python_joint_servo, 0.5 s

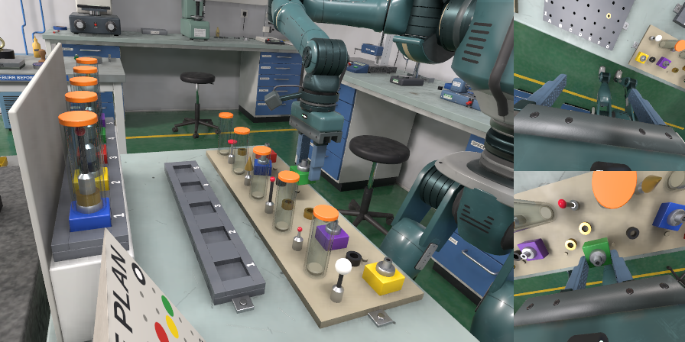R joints 92 50 -108 123 -98 75 -98, 365 -179 931, 0 1 -100, -14 -99 -1, 39. L joints -26 130 41 117 126 -82 47, 370 250 1159, 0 0 -100, 0 -100 0, 110. Torso joints 441. Base. Camera 794 304 1213, -49 -76 -42, -86 51 8
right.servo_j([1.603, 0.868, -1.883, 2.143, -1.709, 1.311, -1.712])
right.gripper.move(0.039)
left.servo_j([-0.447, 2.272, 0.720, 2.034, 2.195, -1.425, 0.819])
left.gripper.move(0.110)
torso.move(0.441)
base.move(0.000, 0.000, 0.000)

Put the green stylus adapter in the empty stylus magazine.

right.servo_j([1.739, 0.914, -1.775, 1.964, -1.500, 1.464, -1.960])
right.gripper.move(0.034)
left.servo_j([-0.449, 2.272, 0.719, 2.036, 2.192, -1.423, 0.819])
torso.move(0.442)
